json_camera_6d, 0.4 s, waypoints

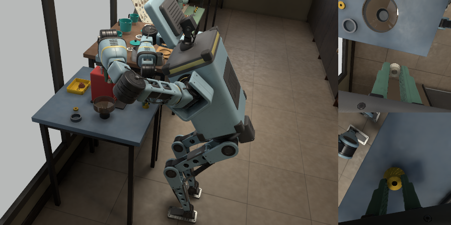R -133 -57 1824, -9 81 57, -85 24 -47, 22. L -278 -155 1480, -9 80 59, 97 21 -14, 18. Base. Camera 1837, 9 -80 -59
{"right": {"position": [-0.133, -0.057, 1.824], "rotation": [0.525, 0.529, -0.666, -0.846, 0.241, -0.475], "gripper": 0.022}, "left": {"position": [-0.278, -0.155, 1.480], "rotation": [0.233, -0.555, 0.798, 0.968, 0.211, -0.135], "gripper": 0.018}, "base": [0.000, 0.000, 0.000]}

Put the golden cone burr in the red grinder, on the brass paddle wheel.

{"right": {"position": [-0.132, -0.061, 1.820], "rotation": [0.525, 0.530, -0.666, -0.846, 0.241, -0.475], "gripper": 0.000}, "left": {"position": [-0.278, -0.155, 1.480], "rotation": [0.233, -0.555, 0.798, 0.968, 0.211, -0.135], "gripper": 0.000}, "base": [0.000, 0.000, 0.000]}
